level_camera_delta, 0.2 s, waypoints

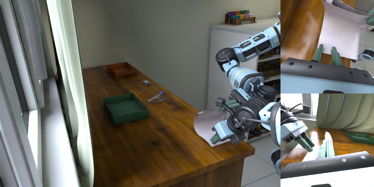R 284 403 787, -93 0 -37, -35 -35 87, 2. L 243 476 694, -23 78 58, 93 0 37, 28. Base. Camera 492, -2 38 92, 100 6 0

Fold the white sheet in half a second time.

R520540450581500532498 L500504501500500499499 B500500500
